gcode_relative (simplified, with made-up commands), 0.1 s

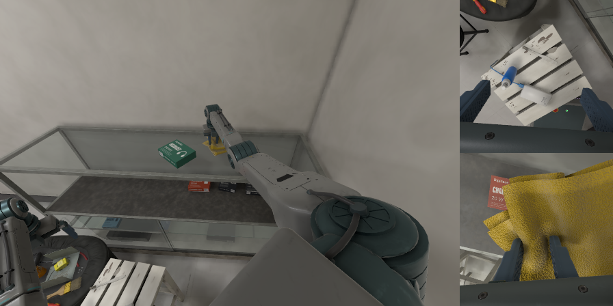R 793 -528 1053, 14 -6 -99, -45 -89 -2, 32. L 724 240 990, 0 0 -100, 0 -100 0, 110. Camera 120 -58 1617, 58 -52 -62, -67 -75 0

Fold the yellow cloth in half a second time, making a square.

T1 G91 G1 X-0.1 Y-0.1 Z0.0 A0.5 B-0.3 C0.0 S30.6
